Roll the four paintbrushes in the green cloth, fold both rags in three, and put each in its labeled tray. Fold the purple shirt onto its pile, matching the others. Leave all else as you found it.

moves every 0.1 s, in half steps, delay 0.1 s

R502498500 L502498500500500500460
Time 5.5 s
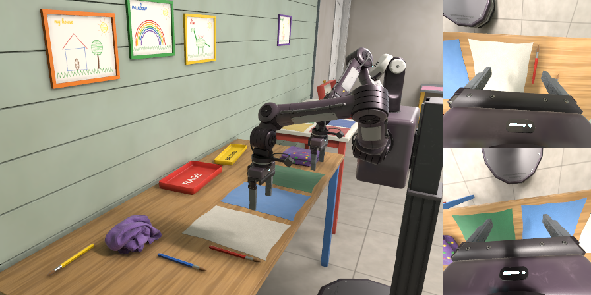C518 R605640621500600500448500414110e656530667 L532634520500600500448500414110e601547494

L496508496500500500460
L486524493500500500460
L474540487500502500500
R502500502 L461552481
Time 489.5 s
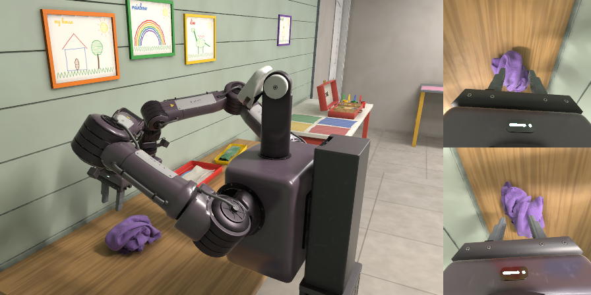C518 R429632542482598511584521450049e514554555 L412632509482598511416479550050e439553429

hold
hold
hold
hold
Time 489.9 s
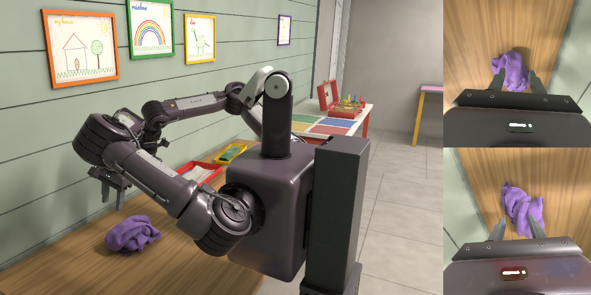C518 R430632543482598511584521450049e514554555 L413632509482598511416479550050e439553429

R502510496498504498496 L503498486
R502524496496508494500 L507498476e501492484
R502538494494510490500 L507498466e505484476
R502544494492514488500 L509500460500500498500e503488470
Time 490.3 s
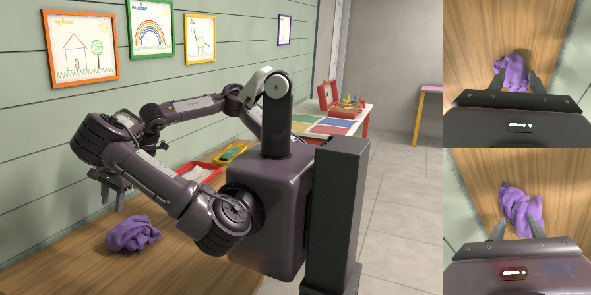C518 R429636542485599509582517446049e512555554 L413632506482598511416479550050e439552426

R502546494492516488500 L508500456
R500546494492514490500 L508498456498500498500
R500548492492514490500 L508498456
R502550494492514490500 L510498456
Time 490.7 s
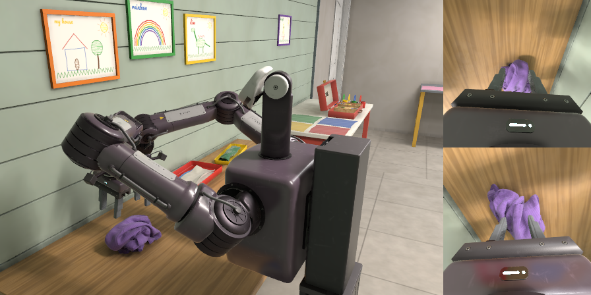C518 R429646541495600504577506436045e506562553 L415632496483598510416481550050e439551417

R502552496494508492500 L510498456498500498500
R502554498496504496500 L510498458
R502552498 L509500462
R504546500 L507500466
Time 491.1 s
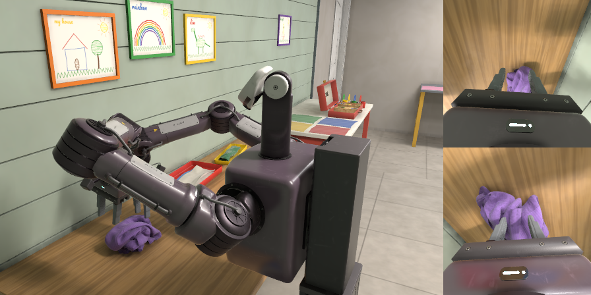C518 R429658540500600500573500432045e501569552 L416632487484598510416482551050e439551408

R504536500 L507498472500500498500
R504526500 L507498478
R502514500
hold
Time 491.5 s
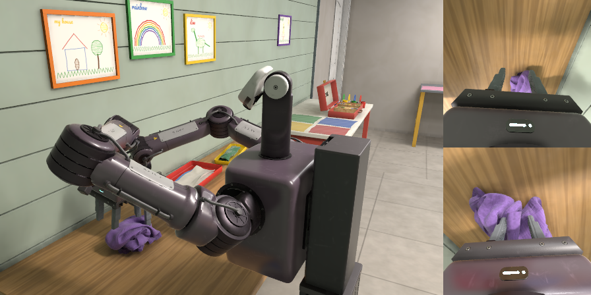C518 R429666540500600500573500432045e500574553 L417632481485598510416482551050e439552402

L502498500
hold
R504498500
R504498500500500500490
R502498500500500500490
R502498500500500500490
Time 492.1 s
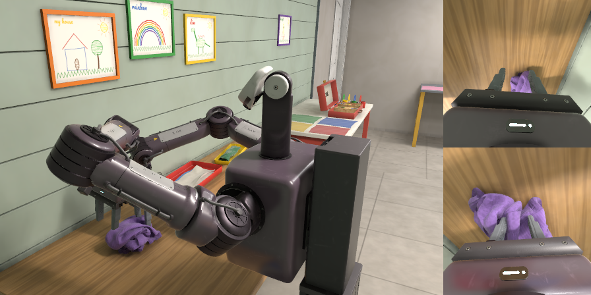C518 R429666540500600500573500432045e500574553 L417632481485598510416482551050e439552401

hold
hold
R504500500500500500490
R504500500500500500490
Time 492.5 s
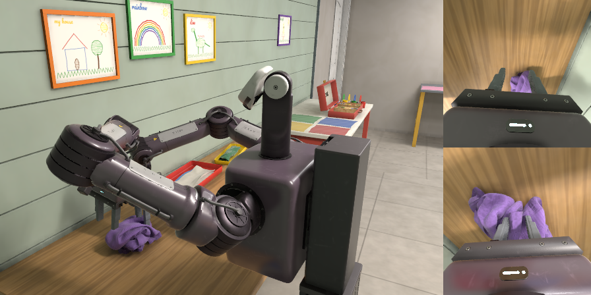C518 R429666540500600500573500432029e500574553 L417632481485598510416482551050e439552401

R502500500500500500490
R502498500500500502490
R504498500500500502490
hold
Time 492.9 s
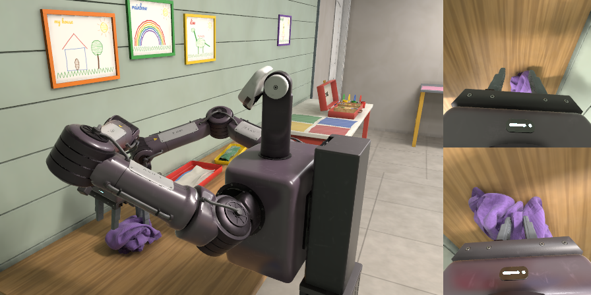C518 R429666540500600500573500432022e500574553 L417632481485598510416482551050e439552401

R502498500500500500492
R502498500500500500492
R502500500500500500492
hold
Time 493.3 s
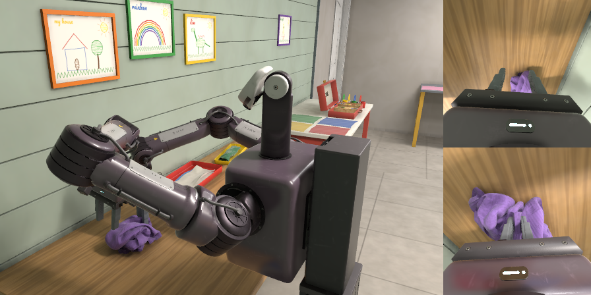C518 R429666540500600500573500432013e500574553 L417632481485598510416482551050e439552401

hold
R504498500
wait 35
R504480498502498502500e500486494
R504458498504494504500e508470496
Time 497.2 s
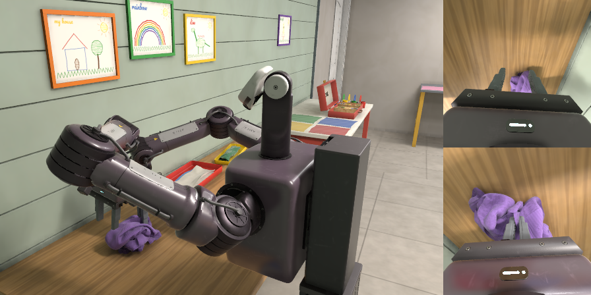C518 R429666540500600500573500432008e500574553 L417632481485598510416482551050e439552401

R504438496506492508500e516462499
R506426494506492510500
R506422496506490510500
R506422496506490510500
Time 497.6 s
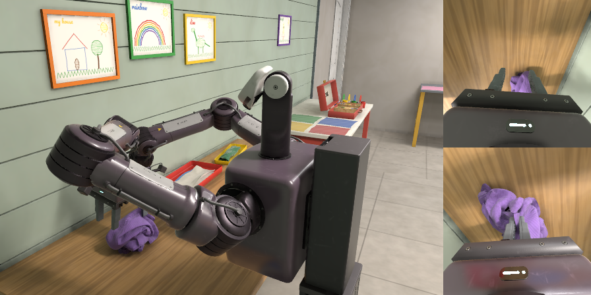C518 R429654539494600504576507436008e504566554 L417632481485598510416482551050e439552401

R508422496508492510500e526454493
R510422496510492512500e532442487
R512422496511494516500e538446493
R516422495511496518500
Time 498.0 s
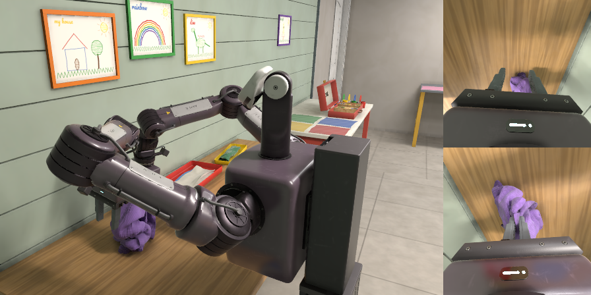C518 R430637538486599510580517442008e511555553 L417632481485598510416483551050e439552401

R518424497513496518500
R516424497513496518500
R514424495513496518500e543454484
R516422495513496518500e547450478
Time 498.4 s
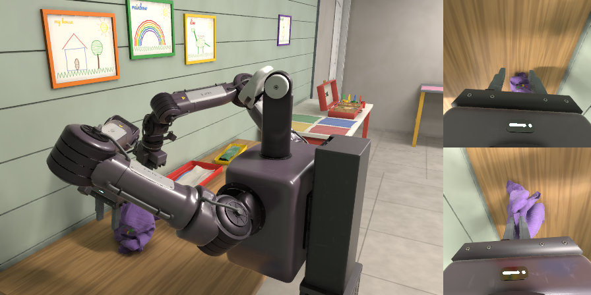C518 R433620537472594518578533447008e521546554 L417632481485598510416482551050e439552402

R518420493513496518500e543464484
R516422495513496518500e540474491
R516422497513496518500e538476493
R516422497513496518500e538478493
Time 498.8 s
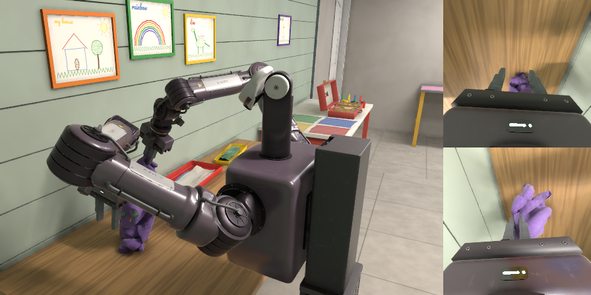C518 R437603536459588525574548453008e532537551 L417632481485598510416482551050e439552402

R514424497513498520500e538482493
R514426495515500521500e536484491
R512426498515500523500e536486491
R512428500513500524500e534488493 L502498500
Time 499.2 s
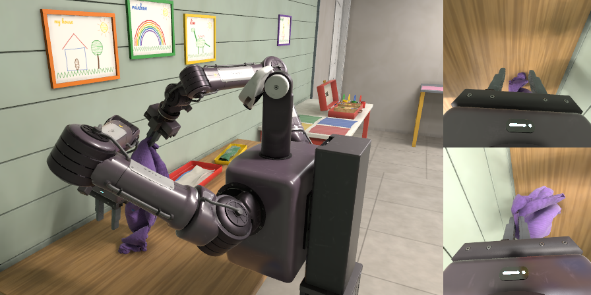C518 R439586535446578533567563460008e541532549 L417632481485598510416483551050e439552402

R512428500513500524500e532488493
R512428500515500521500e530490491
R512428498515500521500e528492491
R512430496515500523500e528492491
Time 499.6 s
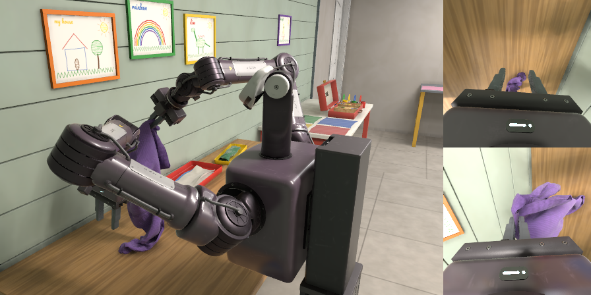C518 R441571536434563540554577467008e549530547 L417632481485598510416482551050e439552402

R512434498513500522500
R512440500511500520500
R510452500509500516500e508502504
R506464500508500512500
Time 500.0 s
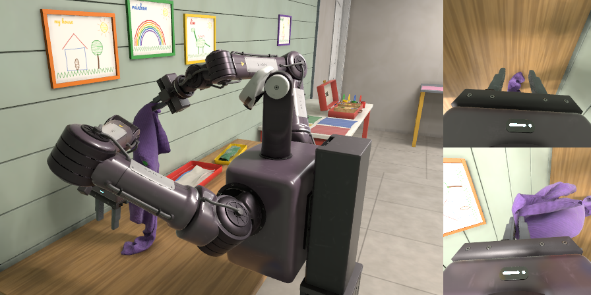C518 R443557535425548545541588475007e555528546 L417632481485598510416482551050e439552402

R504480500
hold
R504498498500500502500
hold
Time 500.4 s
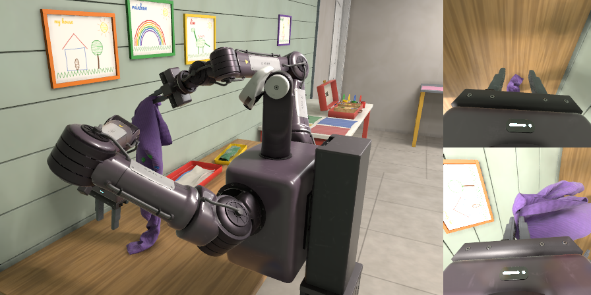C518 R444552535423543547537590479007e556528546 L417632481485598510416482551050e439552402

hold
hold
hold
hold
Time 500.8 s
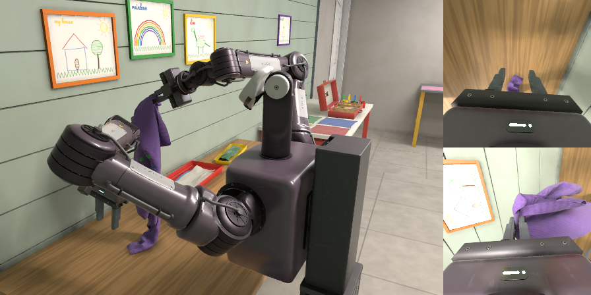C518 R444552535422542547536591478007e556528546 L417632481485598510416482551050e439552402

hold
hold
hold
hold
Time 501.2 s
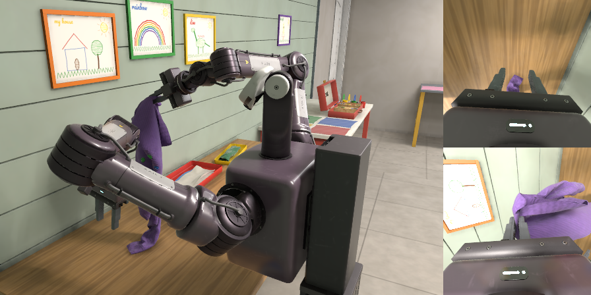C518 R444552535423542547536591478007e556528546 L417632481485598510416482551050e439552402

hold
hold
hold
hold
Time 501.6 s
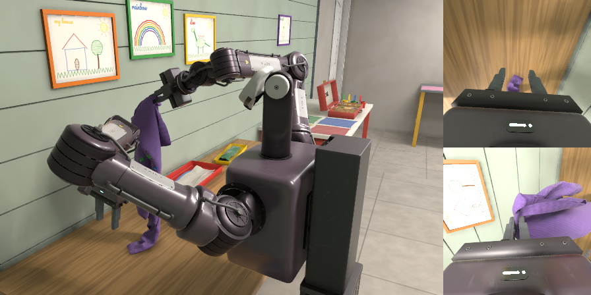C518 R444552535423542547536591478007e556528546 L417632481485598510416482551050e439552402

R502498500
hold
hold
hold
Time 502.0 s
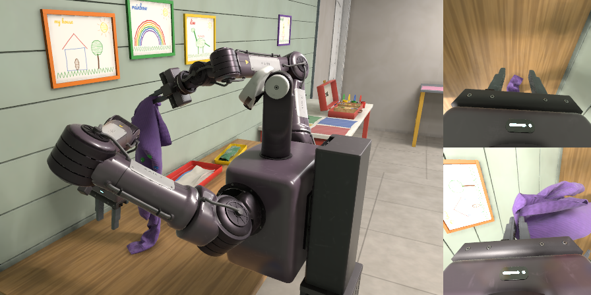C518 R444552535423542547536591478007e556528546 L417632481485598510416482551050e439552402

hold
hold
hold
hold
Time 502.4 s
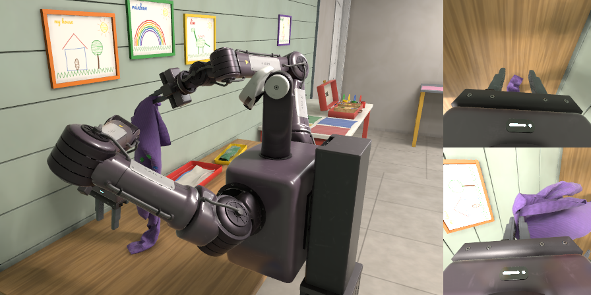C518 R444552535423542547536591478007e556528546 L417632481485598510416482551050e439552402

hold
hold
hold
hold
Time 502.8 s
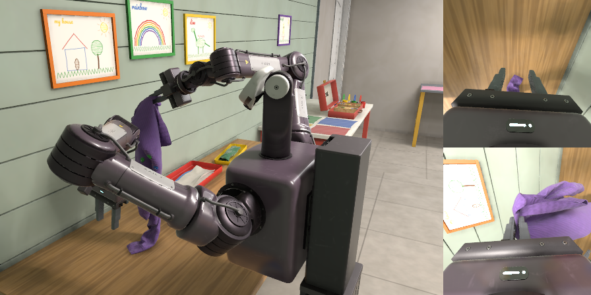C518 R444552535423542547536591478007e556528546 L417632481485598510416482551050e439552402

hold
hold
hold
hold
hold
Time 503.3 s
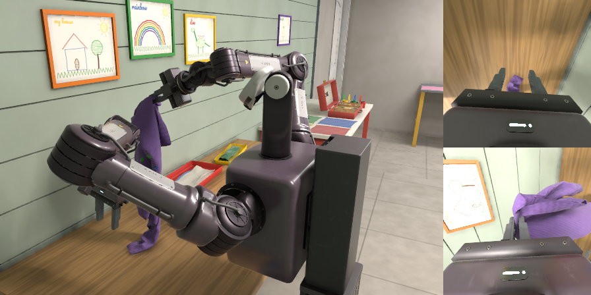C518 R444552535423542547536591478007e556528546 L417632481485598510416482551050e439552402

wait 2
L504498500498502502500
L508490502500508506500
L516482503500514512500
L522476505501520516500
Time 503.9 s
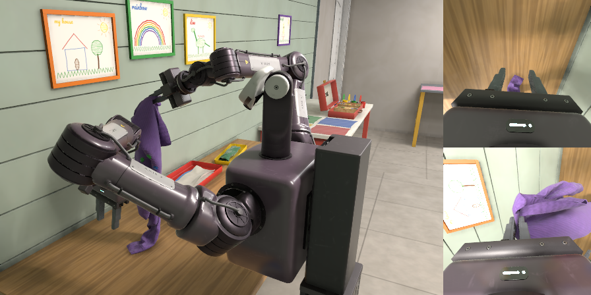C518 R444552535423542547536591478007e556528546 L418631481484598510417481553050e439552402

L528472507501526520500e518478493
L528470507503528522500
L530470507501528522500
L528470507501526522500
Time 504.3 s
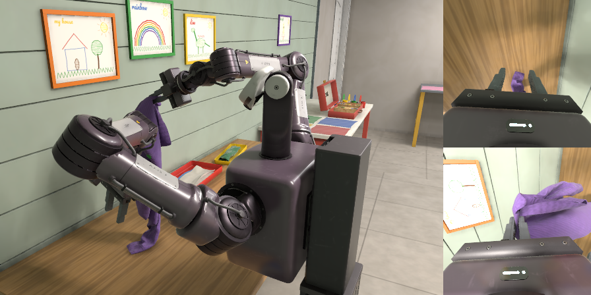C518 R444552535423542547536591478007e556529546 L423626483472595515432469566050e443548400

L528470509501526522500
L530468509501528520500
L530468509503528520500
L530468509503528522500
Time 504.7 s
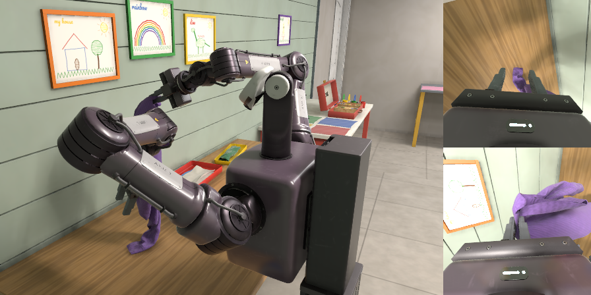C518 R444552535423542547536591478007e556529546 L429619485460589522453460579050e446544398

L530468509501528522500e520482489
L530470509501526522500
L530468509503526522500
L530468509501528522500
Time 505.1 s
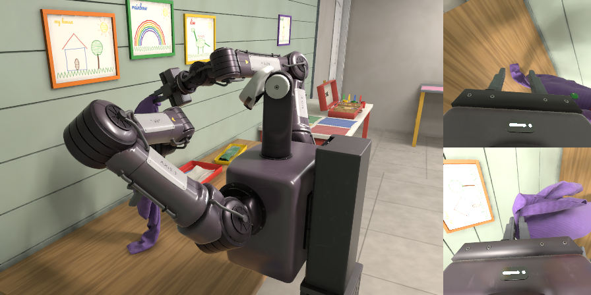C518 R444552535423542547536591478007e556528546 L435612487452581533478453585050e450541395

L530468509501528522500
L530470513501526522500
L531470521501524522500
L529472531497524526500e523476521
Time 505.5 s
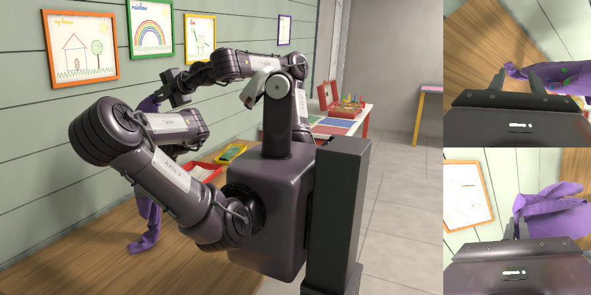C518 R444552535423542547536591478007e556528546 L442606489446572544504451587050e454539392

L527472539497522528500e529468535
L528472541497520528500
L528472541497518528500
L528472541497518530500
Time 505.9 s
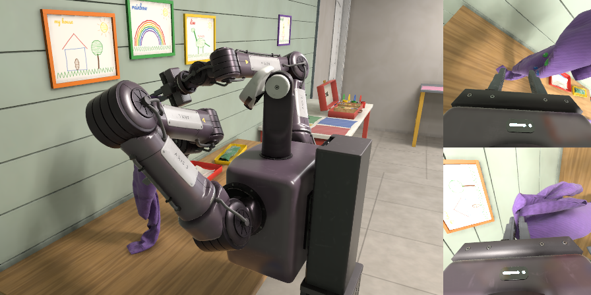C518 R444552535423542547536591478007e556528546 L447600497441562552529456585050e459532399

L526472541497520530500e518484545
L528472541497520528500e506494546
L528474541497520528500e510492544
L528472541497520528500e521488537
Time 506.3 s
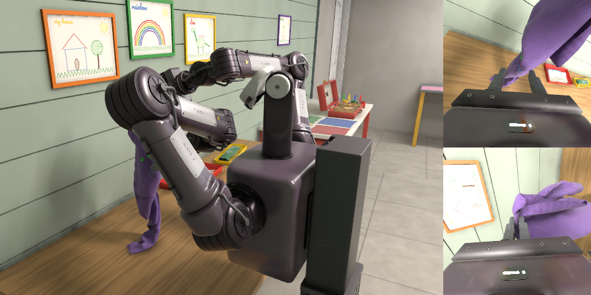C518 R444552535423542547536591478007e556528546 L453594507436550559549467581050e464528409

L530472541497520530500e527488533
L530472541497520530500e527490531
L530472541497518528500
L527474537497518526500
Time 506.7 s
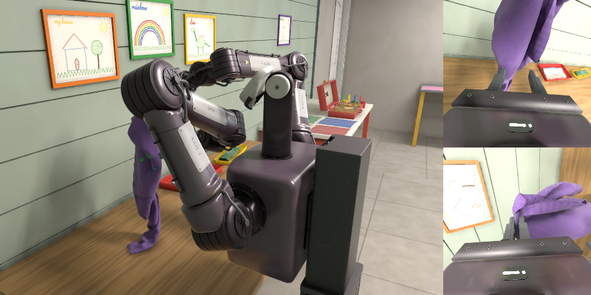C518 R444552535423542547536591478007e556528546 L459588517436537567567483573050e469525416

L523478533497516524500
L519482525499512518500
L515486517499510514500e494504512
L508492508e490506508
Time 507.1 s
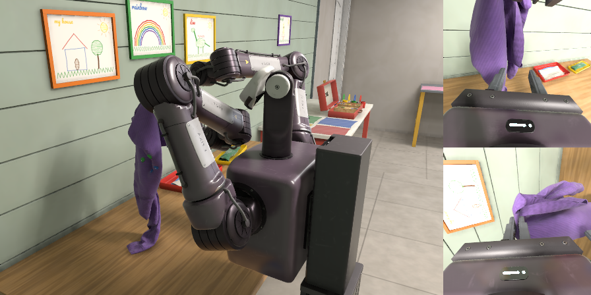C518 R444552535423542547536591478007e556528546 L464583525438528574576497565050e473524421

L502498500500502502500
hold
hold
hold
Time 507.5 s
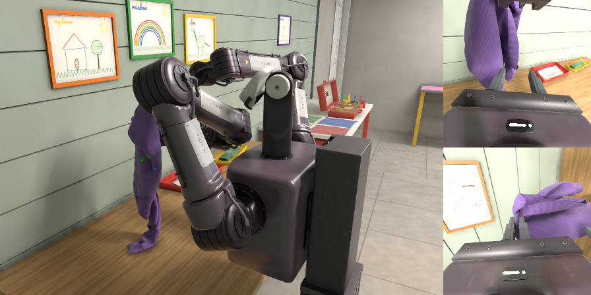C518 R444552535423542547536591478007e556528546 L464582526440526575578501563050e472525422

hold
L492500506500498500500
L481500519500494500500
L471502527500492500500
L467504531500492500500
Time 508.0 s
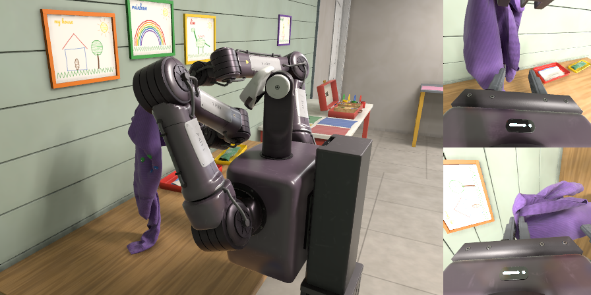C518 R444552535423542547536591478007e556528546 L462583528438526574577500564050e472525424

L467504531500492500500
L471502527502492500500
L477502521502494502500
L485500515500496502500
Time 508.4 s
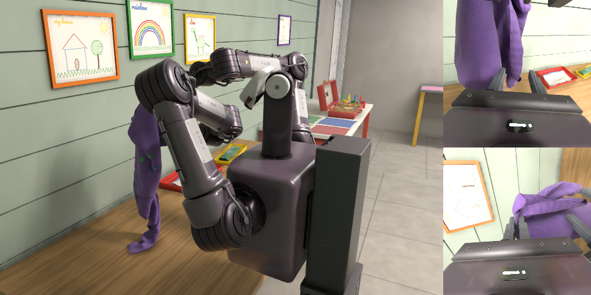C518 R444552535423542547536591478007e556528546 L455584535434526570573500569050e471527431

R502498496 L492500506500498500500
hold
hold
hold
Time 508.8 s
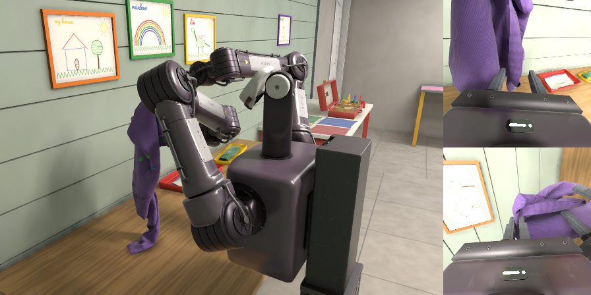C518 R444552536423542547536591478007e556529546 L452584537432525569571500570050e471528434

hold
hold
hold
hold
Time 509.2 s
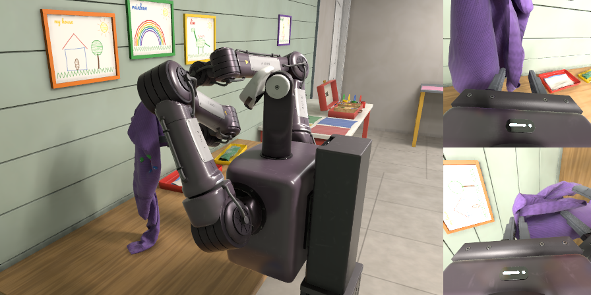C518 R444552536423542547536591478007e556529546 L452584537432524569571500570050e472528434

hold
hold
hold
hold
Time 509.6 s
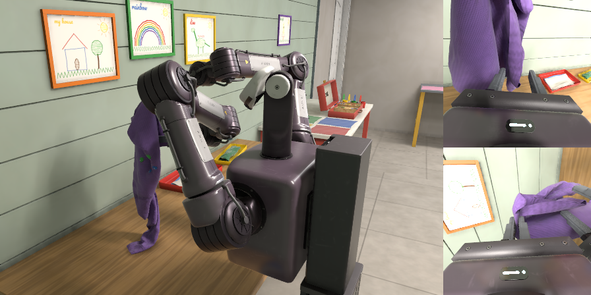C518 R444552536423542547536591478007e556529546 L452584538432524569571500570050e472528434

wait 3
L500500498498500498460
L500500498498500498460
L500500496496500496460
hold
L500498498498500498500
L500500498498500498464
hold
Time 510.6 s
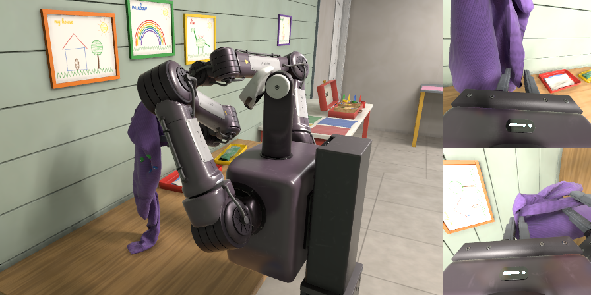C518 R444552536423543547536591478007e556529546 L452584537432524569571501570022e472528434

hold
hold
hold
hold
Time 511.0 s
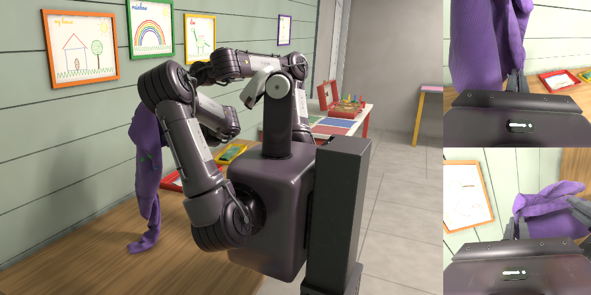C518 R444552536423542547536591478007e556529546 L452584537432524569571501570002e472528434

hold
hold
hold
hold
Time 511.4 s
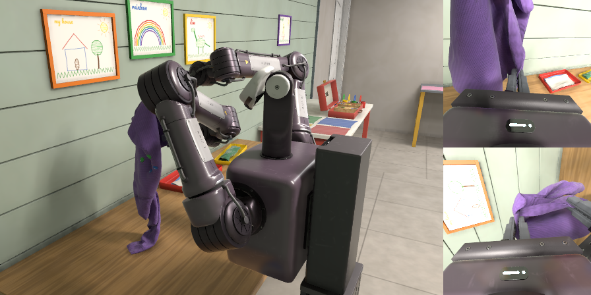C518 R444552536423542547536591478007e556529546 L452584537432524569571501570002e472528434

hold
hold
hold
hold
R506500508500500498540
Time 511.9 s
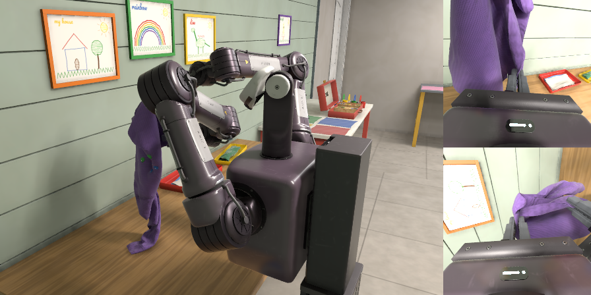C518 R444552536423542547536591478007e556529546 L452584537432524569571501570002e472528434

R511502524498500496540
R513506538498500496540 L502498498
R514506546498500496540
R514504546496500494540
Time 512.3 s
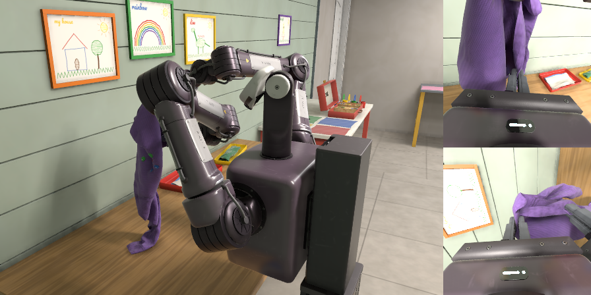C518 R446553541424545546539589477007e558531550 L452584537432526568571501570002e471528434

R513504540496500494540e517516521
R511504530498500496540e515512515
R509502520498500498537e508510512
R504500508
